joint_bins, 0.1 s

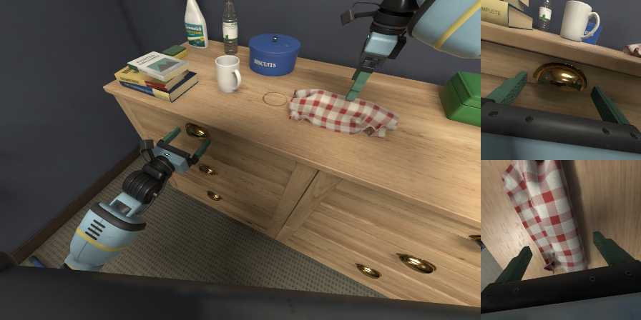R joints 133 24 -85 47 91 -103 -42, 678 -266 958, 0 1 -100, 91 -42 0, 105. L joints 39 27 -19 110 -164 16 -168, 609 195 798, 92 -39 -1, -39 -92 0, 110. Torso joints 308. Base. Head 4 53. Camera 219 6 1200, 61 5 -79, 7 -100 0

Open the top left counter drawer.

128 128 128 128 128 128 128 243 129 127 127 127 128 128 128 255 128 128 128 128 128 128
